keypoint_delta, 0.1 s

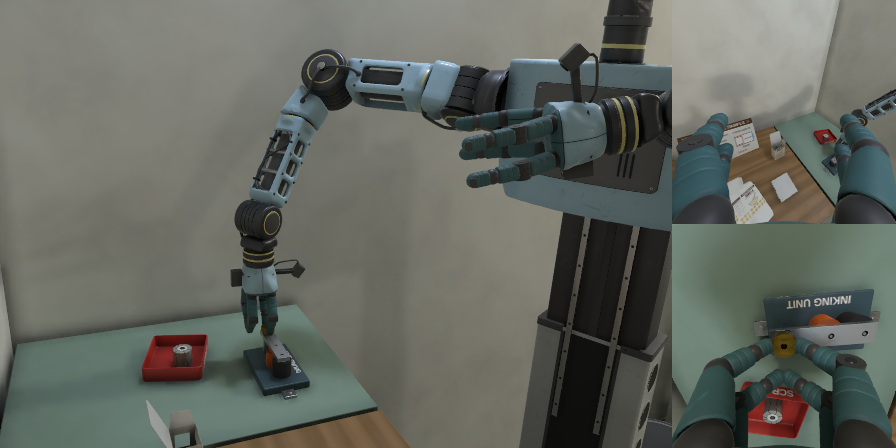R -133 544 1045, 0 100 0, 32 0 -95, 17, tips 18 -17 130, 19 17 130, -19 4 127, -19 -6 127. L 155 108 642, -96 22 14, 14 -3 99, 112, tips 19 66 131, 19 -66 131, -19 -66 131, -19 66 131. Camera 620, 1 30 95, 100 -4 0

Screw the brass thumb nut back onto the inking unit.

R499500511519500487483500514t500519492i500468482m500483489r500519489 L500500500
